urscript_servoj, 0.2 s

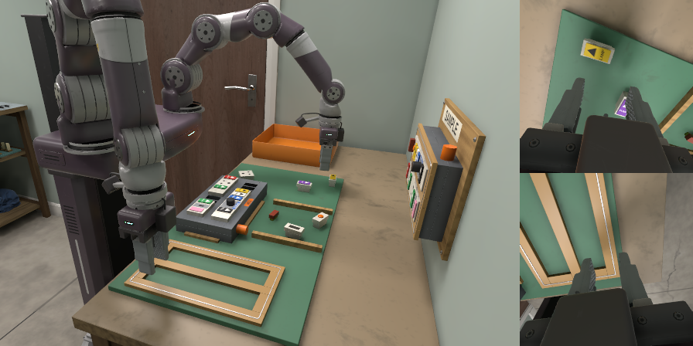R joints 32 18 31 121 1 10 -33, 294 -331 84, 0 1 -100, 0 -100 -1, 33. L joints 8 38 28 73 0 42 2, 517 253 95, -1 0 -100, 18 -98 0, 55. Torso joints 718. Base. Camera 630 -747 481, -28 87 -40, 95 32 3
servoj([0.5518, 0.3225, 0.5389, 2.1097, 0.0250, 0.1736, -0.5722]) # right
rq_move(166) # right
servoj([0.1389, 0.6652, 0.4836, 1.2699, -0.0026, 0.7316, 0.0423]) # left
rq_move(106) # left
set_torso([0.718])
set_base([0.000, 0.000, 0.0000])

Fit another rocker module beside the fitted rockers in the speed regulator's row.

servoj([0.5525, 0.3228, 0.5391, 2.1098, 0.0232, 0.1734, -0.5709]) # right
servoj([0.1769, 0.7665, 0.4415, 1.1669, -0.0082, 0.7674, -0.1370]) # left
set_base([0.000, 0.000, 0.0001])
